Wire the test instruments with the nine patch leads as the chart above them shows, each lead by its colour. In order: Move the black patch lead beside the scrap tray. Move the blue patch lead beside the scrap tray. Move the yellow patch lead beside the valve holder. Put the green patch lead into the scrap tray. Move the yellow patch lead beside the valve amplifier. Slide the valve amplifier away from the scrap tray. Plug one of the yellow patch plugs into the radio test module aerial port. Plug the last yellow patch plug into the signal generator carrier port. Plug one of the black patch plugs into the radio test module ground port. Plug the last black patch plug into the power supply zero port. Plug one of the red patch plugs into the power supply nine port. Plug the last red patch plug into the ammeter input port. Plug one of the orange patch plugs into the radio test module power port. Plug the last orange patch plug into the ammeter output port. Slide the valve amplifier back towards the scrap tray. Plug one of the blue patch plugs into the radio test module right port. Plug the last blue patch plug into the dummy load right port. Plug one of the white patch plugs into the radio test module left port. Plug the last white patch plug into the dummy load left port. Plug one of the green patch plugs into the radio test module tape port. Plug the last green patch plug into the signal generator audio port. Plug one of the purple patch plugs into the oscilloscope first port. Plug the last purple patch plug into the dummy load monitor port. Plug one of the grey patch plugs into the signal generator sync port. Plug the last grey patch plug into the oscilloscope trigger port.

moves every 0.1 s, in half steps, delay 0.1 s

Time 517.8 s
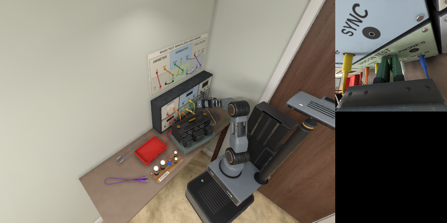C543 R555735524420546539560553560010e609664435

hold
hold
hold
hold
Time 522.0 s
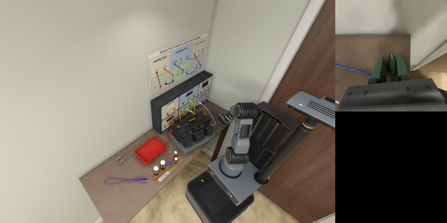C543 R636757512545554571585500447024e616660427

R500512500
R500512500
R500500500
hold
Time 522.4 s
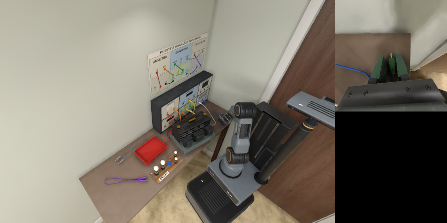C543 R636758512545553571584500446024e615661429

hold
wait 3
R500500500500500500475
hold
hold
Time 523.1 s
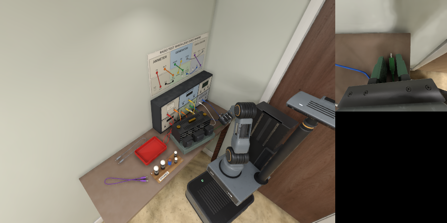C543 R636758512545554571584500447024e616661428

hold
hold
hold
hold
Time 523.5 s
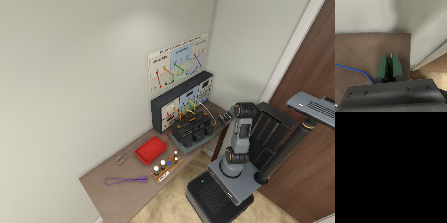C543 R636758512545554571584500447010e616661428

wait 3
R493484493498496501500
R483466485499492503500
R465438483504484502500
R445422489507474503500
